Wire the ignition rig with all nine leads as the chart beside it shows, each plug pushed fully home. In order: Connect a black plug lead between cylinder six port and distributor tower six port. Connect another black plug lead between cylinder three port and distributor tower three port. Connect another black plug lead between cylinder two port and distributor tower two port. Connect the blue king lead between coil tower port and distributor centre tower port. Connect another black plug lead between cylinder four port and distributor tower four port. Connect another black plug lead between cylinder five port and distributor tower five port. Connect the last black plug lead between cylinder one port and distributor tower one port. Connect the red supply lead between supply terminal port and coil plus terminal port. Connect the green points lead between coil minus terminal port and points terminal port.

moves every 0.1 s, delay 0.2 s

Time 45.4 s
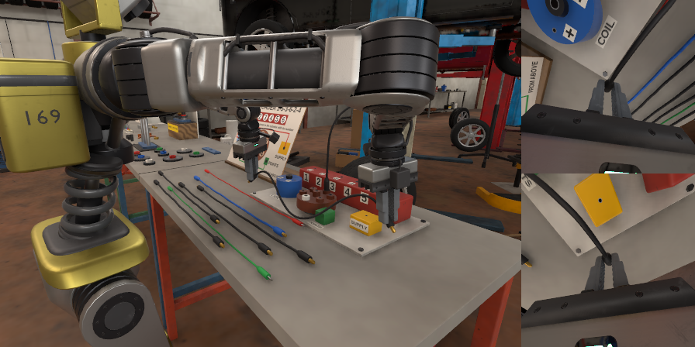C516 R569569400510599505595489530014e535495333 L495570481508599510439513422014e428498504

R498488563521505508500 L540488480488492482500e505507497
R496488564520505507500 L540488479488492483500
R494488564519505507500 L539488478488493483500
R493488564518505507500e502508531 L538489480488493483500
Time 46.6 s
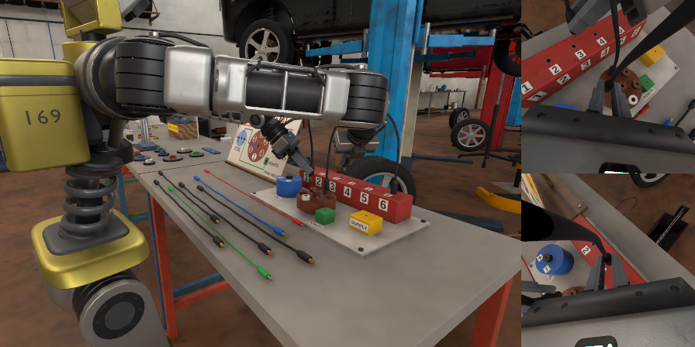C516 R564556473496571570600500505014e537505368 L538560459567571480471500404014e434512498

hold
hold
hold
hold
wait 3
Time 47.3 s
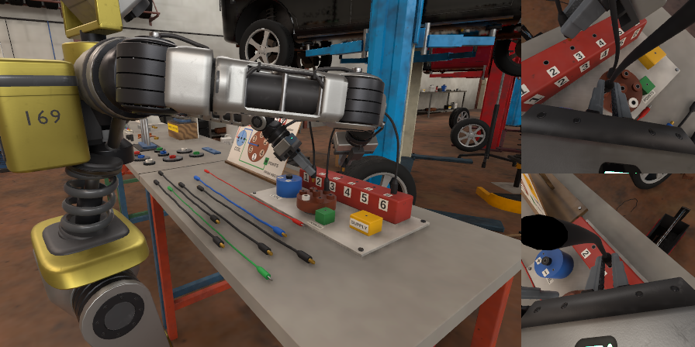C516 R564557474496571570600500505014e537506371 L539560459568570480471500404014e435513497

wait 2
R498505499 L500505501
R497509499 L501510501500500501500
R498511499501500500500 L501512500
R499510500 L500511500
R500510500 L499510500
R500509500 L500509500
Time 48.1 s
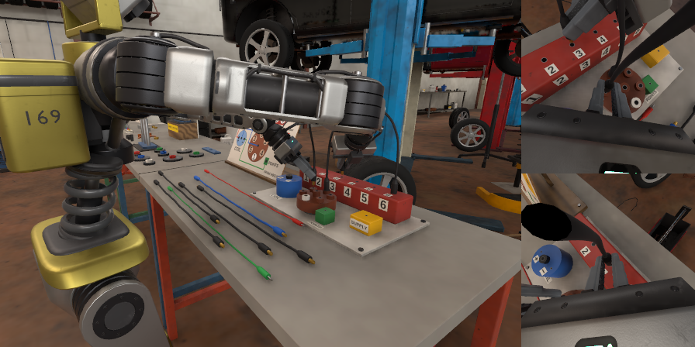C516 R563560474496571570600500505014e536507370 L539563459567571480471500404014e435514496

R500506500 L500506500
hold
hold
R500509500 L499510501
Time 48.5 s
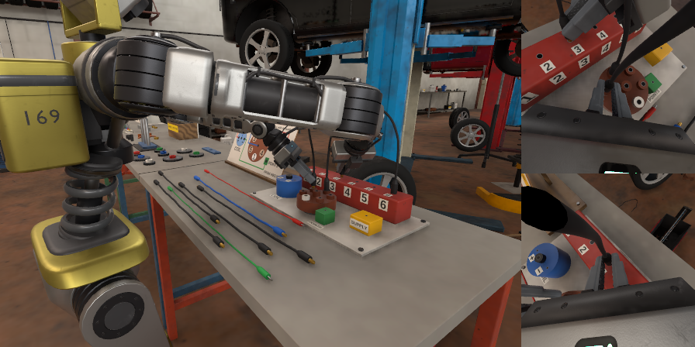C516 R563563474497570572600500505014e536509370 L539566459568570479471500404014e435516496

R500515500 L499515501
R500520499 L499519501
R500523499498500500500 L499523501
R500523499 L499522501
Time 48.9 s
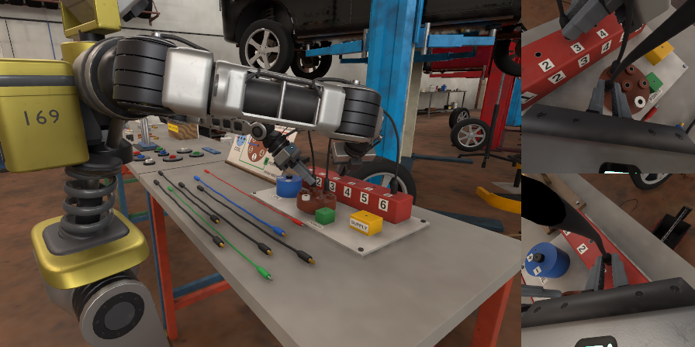C516 R563564474497569572600500505014e536510371 L539568459569570479471501404014e435517495

R500518499 L499518501
R500511500 L499510501e503497499
R500503500 L500503501e504494500
R500501500 L500501501e503495500
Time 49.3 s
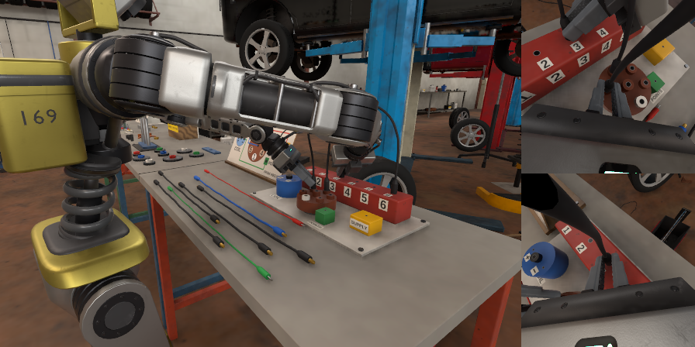C516 R563565474497568573600499504014e535512371 L539569459570568479471501404014e434519495

hold
hold
R500501500499500500510 L500501501500500501510
hold
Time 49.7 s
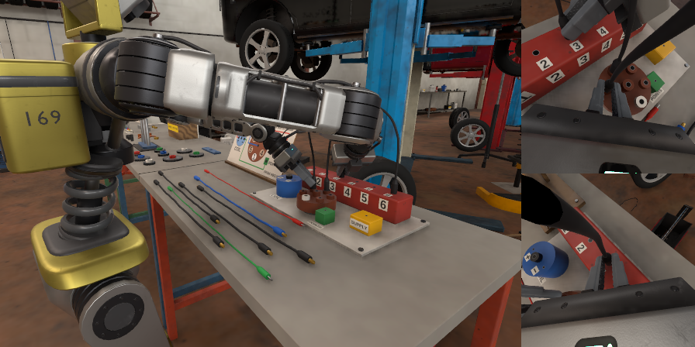C516 R563565474497570571600500505014e536511371 L539569459568570479471500404014e435517495

L500500500
hold
R500499500 L499499499
R500497496 L496498501
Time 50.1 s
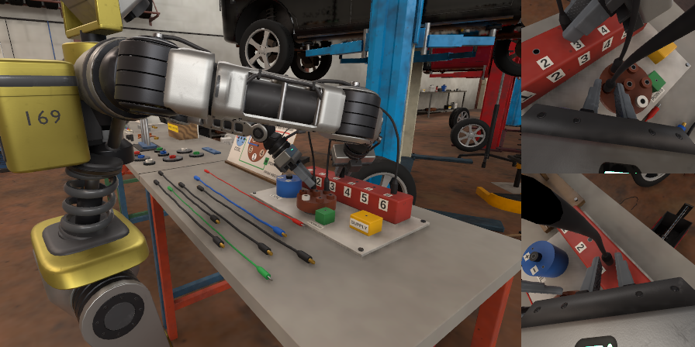C516 R563566474497571570600500505024e536511371 L539569459567571479471500404024e435517495

R500495489 L490495503501500501500
R499492473496498498500 L475491508503502504500
R496491457490496496500e508477469 L460490513507504509500
R489498447482493495500 L449496518512506516500
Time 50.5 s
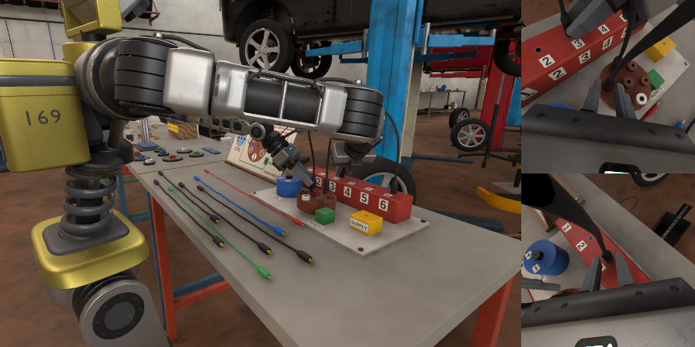C516 R563564472497571570600500505024e536510369 L537568460567571479471500404024e434516497

R481506443475491493500 L443504521516508522500
R476511443471491491500 L441508523518510525500e490471510
R474511445470491491503 L441508524518510526503
R471511447470491491500e500480499 L440508525518510526500e499487502
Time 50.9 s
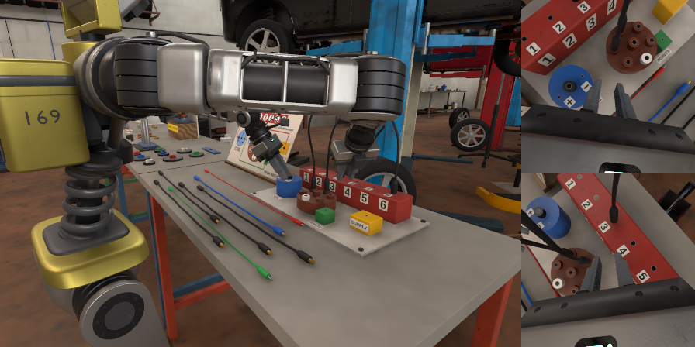C516 R558563451497586551599495515024e538500356 L517566467549586488462509408024e425507505

R470509448470492490500 L439507526518510526500e494481504
R469509448470492489500 L438507526517510526500e496480503
R469509448470492489500e500491509 L439506527517510526500e497484501
R470508448470492489500e499495519 L440506526517510527500
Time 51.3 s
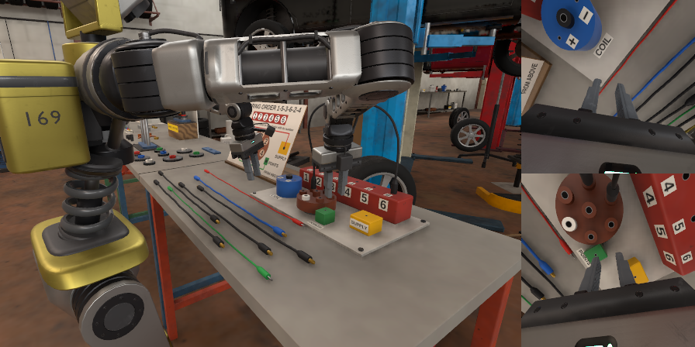C516 R546568428506599510595491530027e538491354 L491569478515598509444516419027e422498507

R471507448470492489500e499497523 L442505526518510527500
R472505450471492489500e497501530 L444503526518510526500
R473506453472492489500e496506534 L447503524517510526500
R479507462476493490500 L458505520514508522500
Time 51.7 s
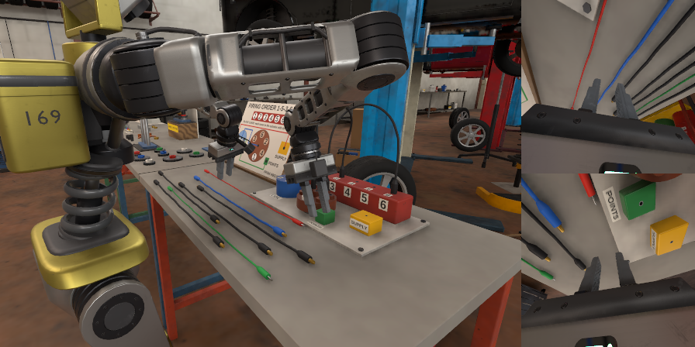C516 R532571406523593470589493545027e538488360 L466571490482592535428512432027e421492508

R485509473482495493500 L470507514511506516500
R491509485490497496500 L483508507506503509500
R496506494496499499500 L493506503502501504500
L498504501
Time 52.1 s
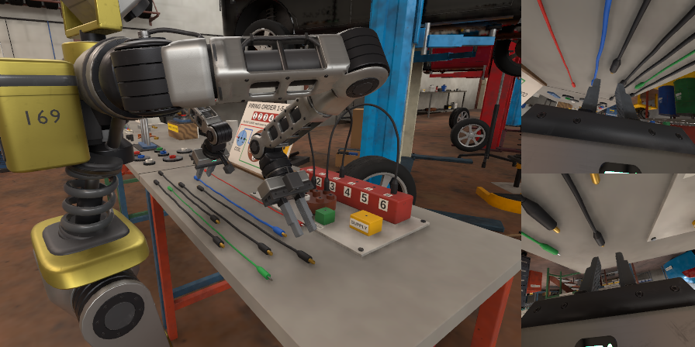C516 R523573391537575445584498554027e537492373 L449573499463575555419502442027e423493507

R499502500
hold
R500500500
R501501500 L500501500
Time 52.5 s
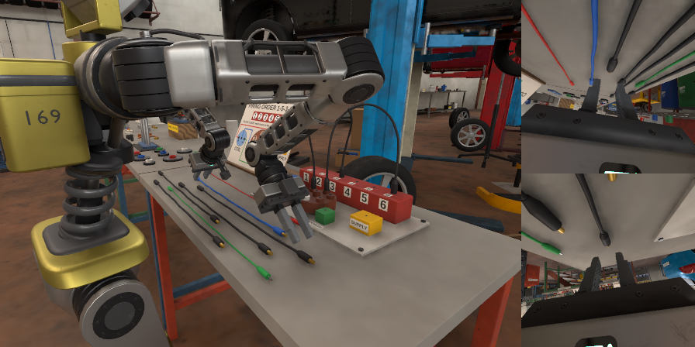C516 R522576388539571441583500556027e536494375 L446575500460571558417500444027e424495506

R501507499 L499507500501500500500
R502514498 L498514501501501500500
R502517498499499499500 L498518501
R501516499 L499519500
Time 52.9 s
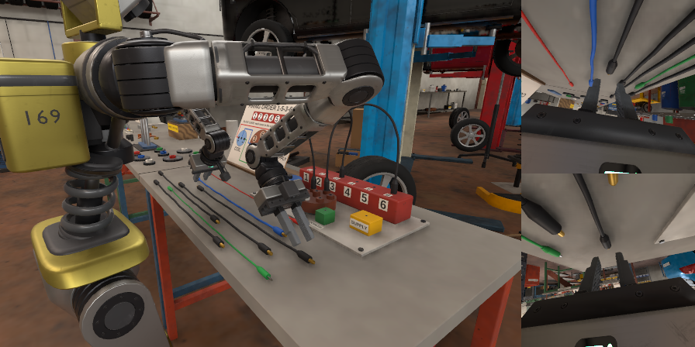C516 R522577388539571442583500556027e536495375 L446577500460570559417500444027e424495506

R500514500500500500500 L500515500
R500511500 L500511500
R500507500 L500507500
R500504500 L500504500
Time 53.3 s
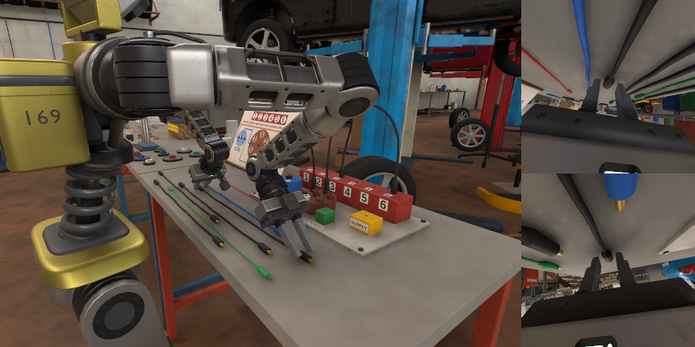C516 R522585387540570441583500556027e536500377 L446584500460570559417500444027e425500505

hold
L500503500
R500502501500500500473 L500503500500500499473
hold
R501502501501500500500
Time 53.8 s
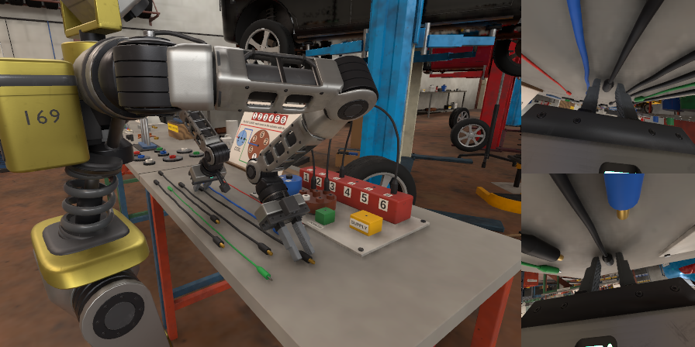C516 R522586387540570441583500556027e536501377 L446585500460570559417500444027e426502505

R502502501 L501503501499500500500
hold
hold
R502498501502500500500 L502498501499500498500
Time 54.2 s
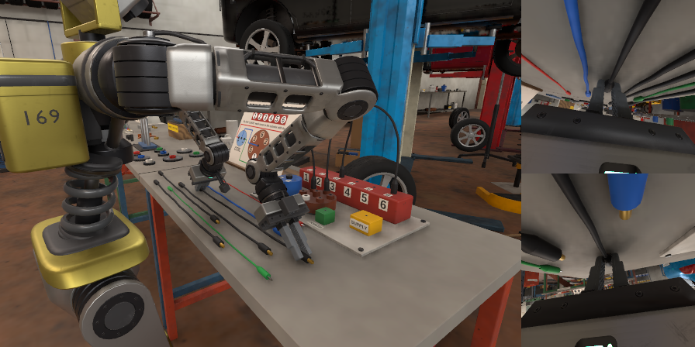C516 R522586387540570441583500556014e536501377 L445585500460570559417500444014e426502505

R503492502504501501500 L504492502498499497500
R504483503509503503500 L512482504496496491500
R507478505515505505500 L522477505493492485500
R511482508520507507500e508485445 L532479507489489480500
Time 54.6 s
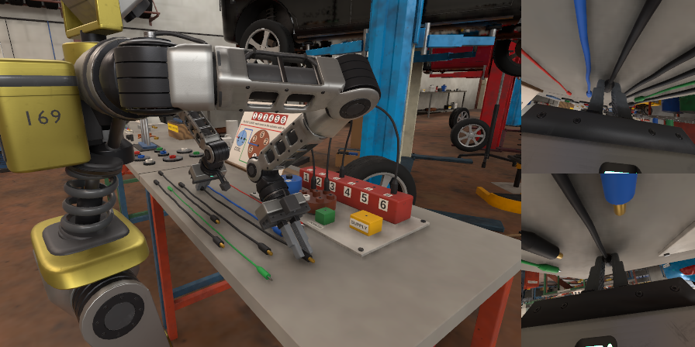C516 R523585388540571442583499556014e536499375 L446585500461571558417501444014e425500506

R515488510523509507500e504493439 L541484509488488477500
R517491512525509507500e498495444 L546487508488488476500
R518491515525509507500 L549488507489488476500
R519490519524509506500 L552487505490488477500e497500501
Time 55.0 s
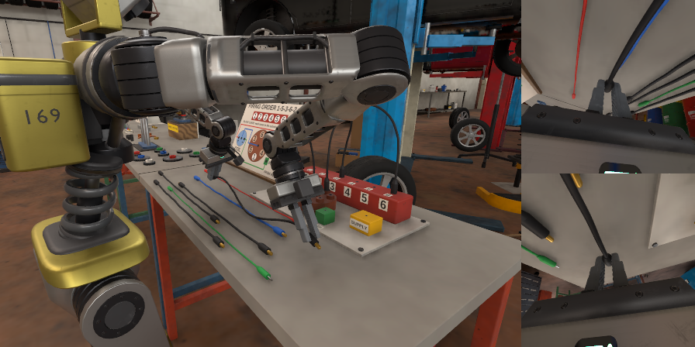C516 R526577390529586458588493547014e538493354 L457576502473586544427511433014e416494510

R520489522523509505500 L555486502490487477500e506499498
R519487527522509504500 L558485497491488478500e512501496
R516487531522509504500 L560484493491489479500
R512487535521508504500 L561486488491489480500
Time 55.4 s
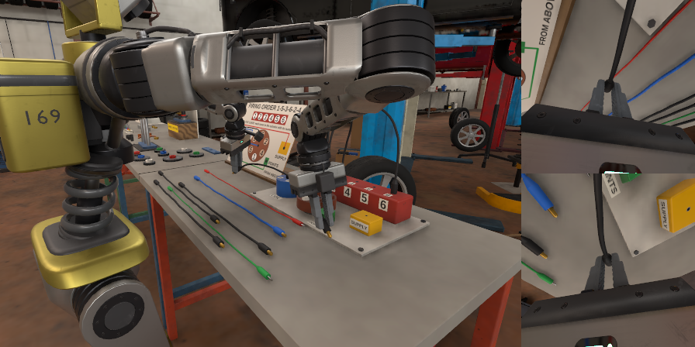C516 R536572399516598493595486529014e535492335 L482570505502597524450521416014e415494510

R509488537521507505500 L562488485491489480500
R508489539521507505500e501501502 L561488482492490480500
R507489539521507505500e501501503 L561488481491490481500
R506488539521507505500 L560488481491490480500
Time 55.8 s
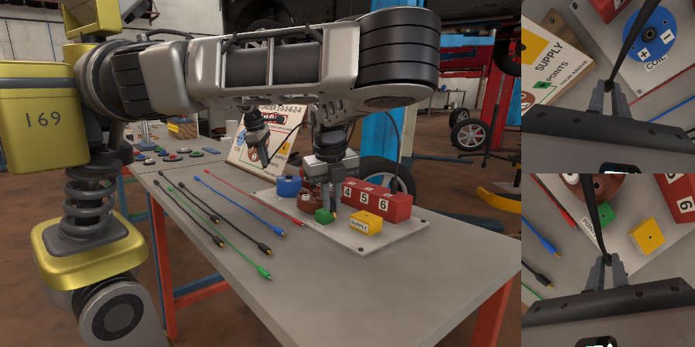C516 R541567413511597523598486512014e534493331 L508564500528595512471520406014e423497507

R506488539521507506500 L559489481491490480500
R506488538521507506500 L558487482491490480500
R507491535520507505500 L554490484491490481500e524512479
R506496529516505504500 L543496488493492485500e522511480
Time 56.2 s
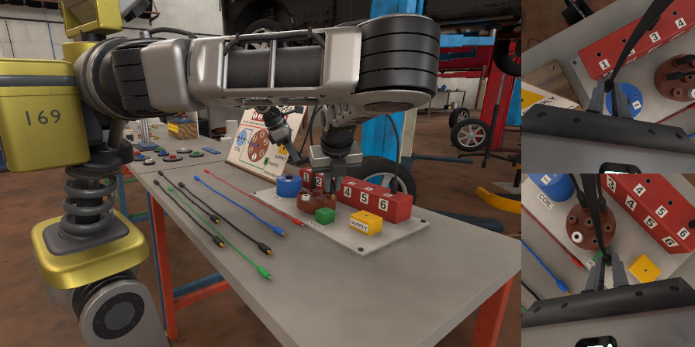C516 R545561430509586551600492497014e535495333 L534558491553585505491512401014e434501500

R504501522510503503500 L531502492496495490500e517510482
R502504513505501501500 L518505496498497494500e511508488
R501504507502500500500 L509504499
L503503500
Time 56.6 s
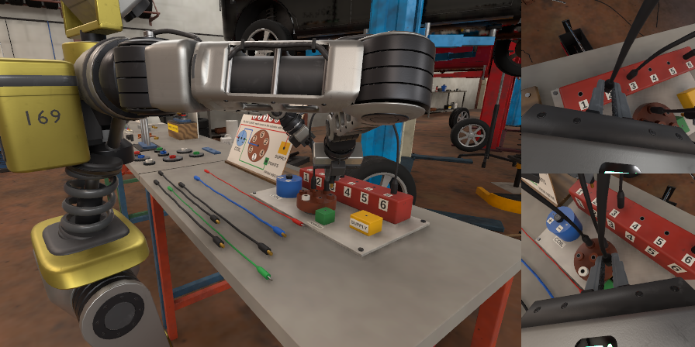C516 R548559442509573568599499489014e536498337 L551555486568573504503502400014e443506491

hold
hold
hold
hold
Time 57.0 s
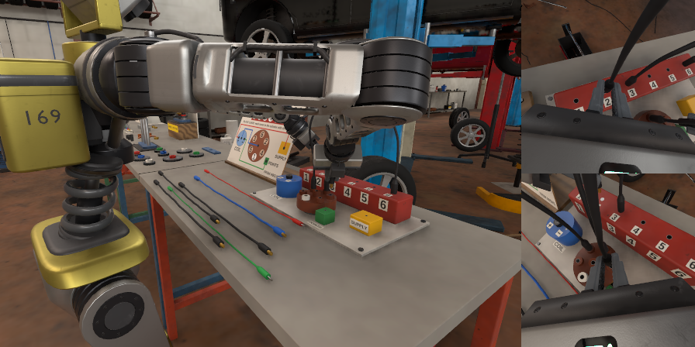C516 R548560445509571570599500488014e536499338 L555557486571571504505501400014e445507489

hold
hold
R499506499500501500500 L500505500
R499511499 L500510501
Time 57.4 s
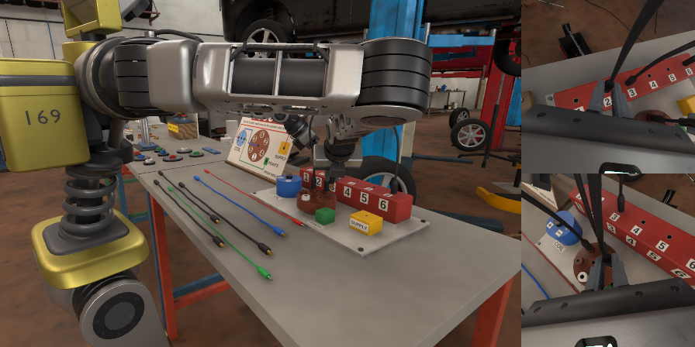C516 R548560445509571570599500488014e536499338 L555557486571571504505501400014e445507489

R499512500 L500512501
R500511500 L500511501
R500510500 L500511501
R500509500 L500509500
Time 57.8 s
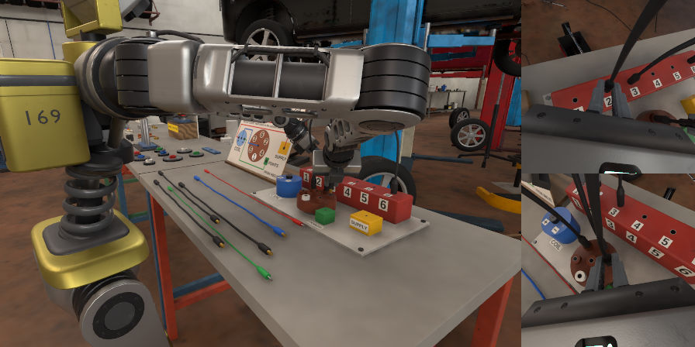C516 R548564444509571570599500487014e536500339 L555560486571571504505501400014e445509488

R500506500 L500506500
hold
L499504499499500501500
hold
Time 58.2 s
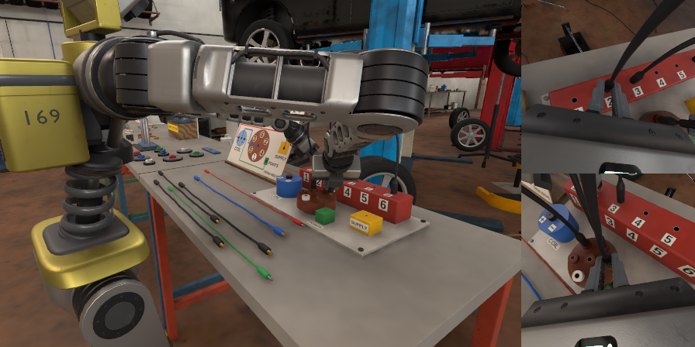C516 R548567445510570571599499487014e536502339 L555563486571570504505501400014e445511487

R500504499 L499505499
R500509499 L499509499
R500515499 L499515499
R500519499499500501500 L498519499
R500523498 L498523499
